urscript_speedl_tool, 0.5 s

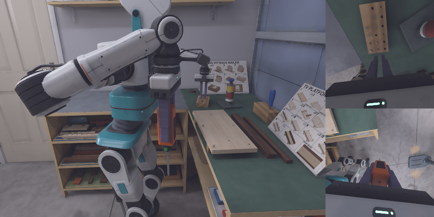R 8 260 487, 0 100 0, -26 0 -96, 42. L 283 460 1396, 0 100 -1, 97 0 -22, 15. Base. Camera 542, -1 36 93, 100 2 0

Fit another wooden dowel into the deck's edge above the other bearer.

speedl(in_tool([0.000, 0.000, 0.000, 0.00, 0.00, 0.00]), a=5) # right
rq_move(192) # right
speedl(in_tool([0.099, -0.005, 0.018, 0.01, 0.01, 0.00]), a=5) # left
rq_move(219) # left
set_base([0.000, 0.000, 0.000])
